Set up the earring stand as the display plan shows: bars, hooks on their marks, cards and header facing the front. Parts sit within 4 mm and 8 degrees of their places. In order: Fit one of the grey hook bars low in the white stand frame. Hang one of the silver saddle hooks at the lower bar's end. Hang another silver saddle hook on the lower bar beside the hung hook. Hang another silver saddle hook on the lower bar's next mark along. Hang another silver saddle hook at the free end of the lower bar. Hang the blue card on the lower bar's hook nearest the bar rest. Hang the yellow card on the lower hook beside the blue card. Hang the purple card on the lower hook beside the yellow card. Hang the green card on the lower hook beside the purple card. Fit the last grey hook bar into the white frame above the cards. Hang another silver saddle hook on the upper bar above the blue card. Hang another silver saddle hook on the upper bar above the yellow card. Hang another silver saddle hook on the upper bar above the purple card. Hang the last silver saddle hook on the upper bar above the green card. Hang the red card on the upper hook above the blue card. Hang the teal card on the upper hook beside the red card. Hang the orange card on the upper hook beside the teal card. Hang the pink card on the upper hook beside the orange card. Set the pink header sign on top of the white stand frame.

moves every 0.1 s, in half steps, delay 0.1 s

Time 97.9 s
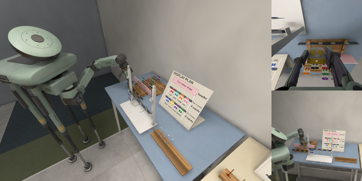C536 R475650480526596508456505590051e384620518

R408532437503502505500
R427530419503502505500
R443528405
R464524394501500504500
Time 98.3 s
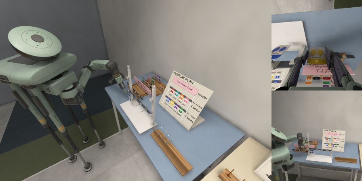C536 R460655468524596510457501590051e379620518

R479520390
R496514386500498502500
R508508384500496500500e605468456
R522500388500496500500
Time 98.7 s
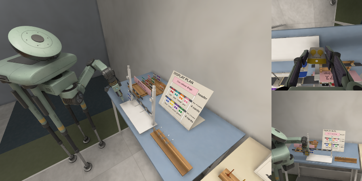C536 R457658442523597512455499589051e397612511

R533492394498494498500
R542484401499494496500
R546482416499494496500e584480435
R542486445499494496500e561496454
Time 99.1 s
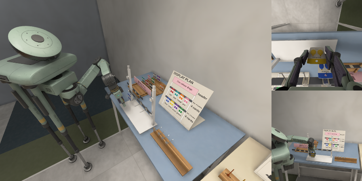C536 R465656423523596514452499587051e416604498

R536490473
R531496498
R527498508
R517500508
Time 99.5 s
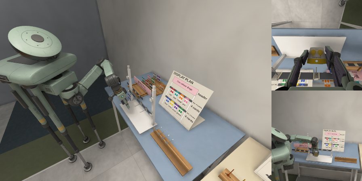C536 R472655420524596513450501587051e421605494

hold
hold
hold
hold
R502500502
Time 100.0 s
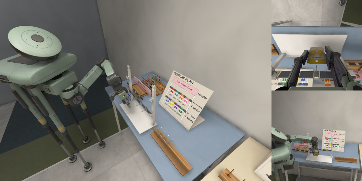C536 R472655421524596513450501587051e421605495

R506498503
R508498503
R510498503
R509498505
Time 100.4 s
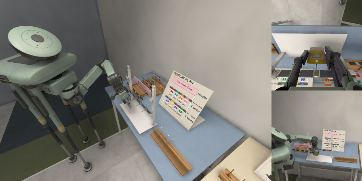C536 R474654421524596513450501587051e421605495

R509498505
R509498505
R509498505
R509500505
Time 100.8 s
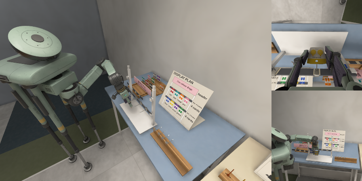C536 R476654422524596513450501587051e421606495

R509504505
R509506505
R509504505
R509502505
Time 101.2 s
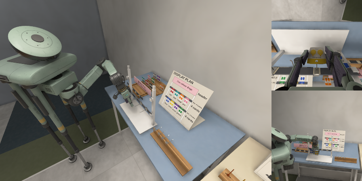C536 R477655423524596513450501587051e421606495

R509502505
R511502506
R511500506
R511500506
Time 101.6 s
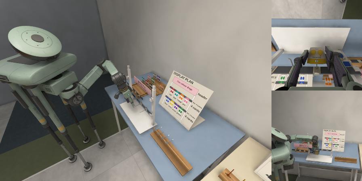C536 R480655425524596513450501587051e421607495

R509500505
R511502506
R509502505
R507500505
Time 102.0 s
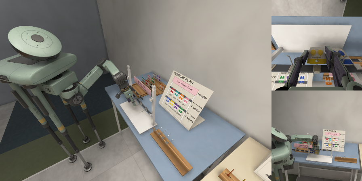C536 R482655426524596513450501587051e422607495

hold
hold
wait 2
R500500500500502500510
R500500500500502500506
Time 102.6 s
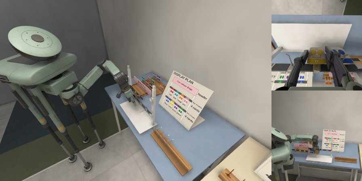C536 R482655426524596513450501587051e422608495

hold
hold
R498500498
R491494495
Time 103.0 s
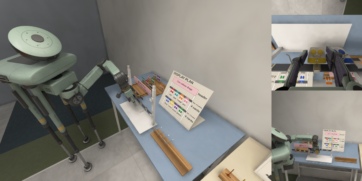C536 R482655426525596513451501587057e422608495

R479486489
R466476481
R459470476
R464468481
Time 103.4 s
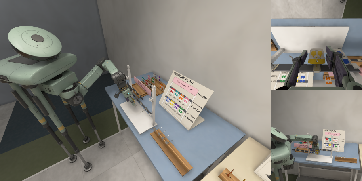C536 R477652423525596513451501587057e421605494

R479466489
R507458509500498500500
R533446525498498498503
R554438544499498496503
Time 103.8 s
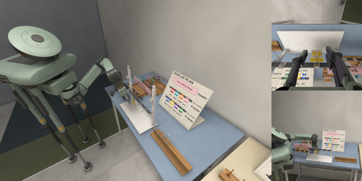C536 R475644423525596513450501587057e419602494

R569438554497498495503
R574444561499498496500
R577450567499496496500
R576458573501496494500
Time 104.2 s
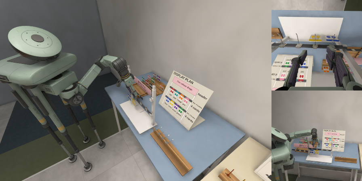C536 R489631434527595512449504586060e419601494

R574466575501494494500
R573472581501494492500
R571480587501496492500
R568492592503496492500
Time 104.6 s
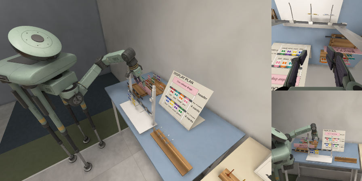C536 R502625447529595512447506584060e419601493

R563502596503496492500
R555514597505498491500
R549520598505500491500
R544528603507500491500
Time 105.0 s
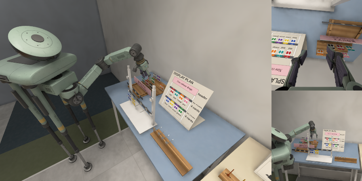C536 R516625469534593515445507583060e420605495

R540536603507502491500
R536540602508502489500
R532542600508502489500
R532546601510502489500
